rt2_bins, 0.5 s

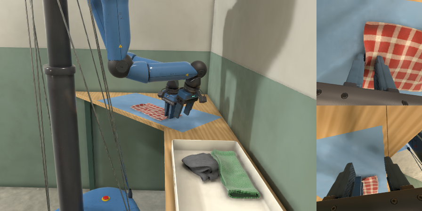R 377 -197 872, -11 33 -94, -95 -32 0, 57. L 388 -44 815, -3 13 -99, -25 96 13, 22. Base. Camera -194 -1195 1241, 40 87 -28, 91 -41 2

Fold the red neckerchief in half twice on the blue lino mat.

0 128 128 128 128 128 128 101 126 135 127 130 128 128 240 128 128 128
